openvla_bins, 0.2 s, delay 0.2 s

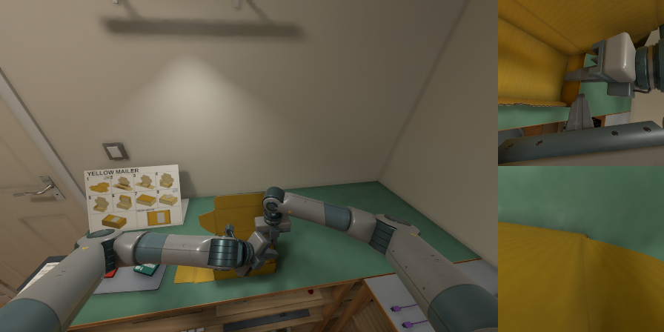R 89 345 688, 1 89 46, 99 -6 9, 8. L 91 324 610, 60 39 70, 58 -81 -5, 0. Base. Camera 685, 0 -86 -52

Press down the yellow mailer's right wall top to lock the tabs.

128 128 128 128 128 128 16 128 133 131 128 128 128 0 128 128 128
